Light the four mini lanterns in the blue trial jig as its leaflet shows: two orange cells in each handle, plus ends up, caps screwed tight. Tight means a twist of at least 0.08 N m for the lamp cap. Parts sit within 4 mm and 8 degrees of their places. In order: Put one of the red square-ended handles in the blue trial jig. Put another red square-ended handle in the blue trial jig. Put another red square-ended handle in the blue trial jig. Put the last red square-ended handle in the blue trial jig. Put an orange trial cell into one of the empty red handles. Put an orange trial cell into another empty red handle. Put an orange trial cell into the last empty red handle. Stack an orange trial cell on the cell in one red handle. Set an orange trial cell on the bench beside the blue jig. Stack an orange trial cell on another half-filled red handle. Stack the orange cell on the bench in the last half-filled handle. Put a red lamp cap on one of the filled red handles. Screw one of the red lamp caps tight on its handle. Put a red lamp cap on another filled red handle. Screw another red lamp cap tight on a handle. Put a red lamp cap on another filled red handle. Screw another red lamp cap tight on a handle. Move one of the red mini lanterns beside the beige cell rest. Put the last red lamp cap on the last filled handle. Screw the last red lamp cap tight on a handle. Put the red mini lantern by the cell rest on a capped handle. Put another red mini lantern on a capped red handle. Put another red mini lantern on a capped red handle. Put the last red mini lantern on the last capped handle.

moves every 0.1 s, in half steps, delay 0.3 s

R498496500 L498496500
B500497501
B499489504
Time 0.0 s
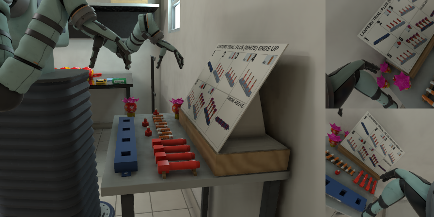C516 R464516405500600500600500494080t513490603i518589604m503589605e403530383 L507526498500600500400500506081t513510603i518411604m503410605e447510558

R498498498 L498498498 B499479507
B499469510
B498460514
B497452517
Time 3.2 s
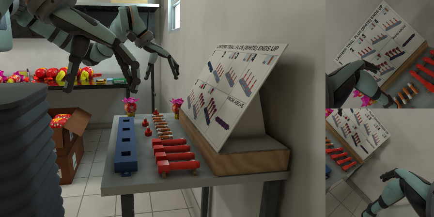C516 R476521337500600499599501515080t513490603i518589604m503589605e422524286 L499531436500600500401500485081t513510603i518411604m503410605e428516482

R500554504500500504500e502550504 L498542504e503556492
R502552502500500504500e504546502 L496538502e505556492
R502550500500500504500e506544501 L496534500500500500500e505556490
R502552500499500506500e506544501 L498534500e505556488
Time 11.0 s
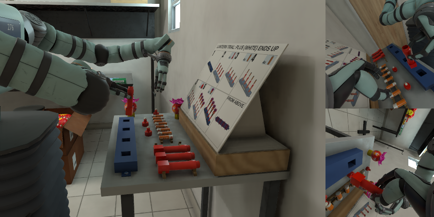C516 R467551461591541505493504600018t513524604i518554606m503554606e459527369 L495546476477597494473500596039t513486604i518434605m503434605e430514507

hold
hold
hold
hold
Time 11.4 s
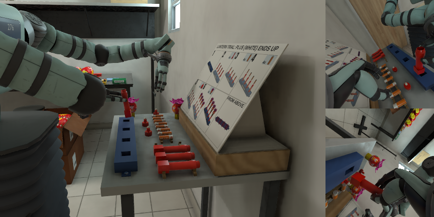C516 R462555464596525514485501599017t513524604i518554606m503554606e457528371 L495546476477597494473500596039t513486604i518434605m503434605e430514507

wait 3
R498498498500498504500
R498500496499494508500
R500500496499494510500
R500498496499494512500
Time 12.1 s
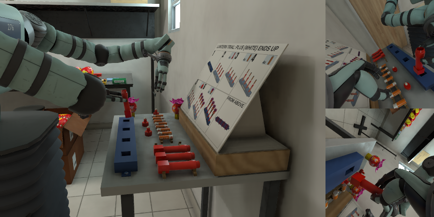C516 R462555464596526514485501599017t513524604i518554606m503554606e457528371 L495546476477597494473500596039t513486604i518434605m503434605e430514507

R498498496499494512500
R498500496499494512500
hold
hold
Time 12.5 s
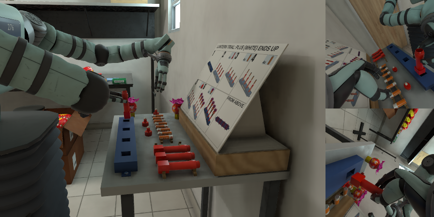C516 R462556464592534518480501598017t513524604i518554606m503554606e459527369 L495546476477597494473500596039t513486604i518434605m503434605e430514507

R498496498t499507498i500495498
hold
hold
R498498498500498502500
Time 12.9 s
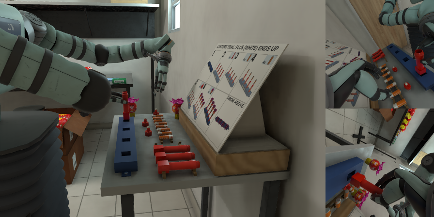C516 R462556464590538520478500598017t513524604i518554606m503554606e461526368 L495546476477597494473500596039t513486604i518434605m503434605e430514507

R498498496500496504500
R498502496500498504500
R498506498
R498508498
